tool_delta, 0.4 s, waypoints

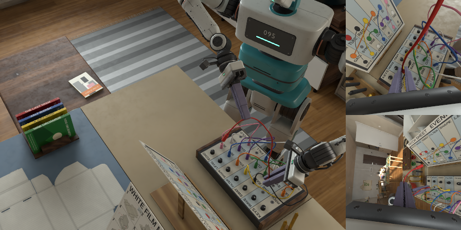R 234 922 820, 28 46 -84, -15 89 43, 2. L 340 1188 745, -48 86 17, 33 0 95, 11. Base. Camera 1325, 0 75 67, 100 0 0

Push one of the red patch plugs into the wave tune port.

R500550526500500500498 L484500529500500500489 B500500500
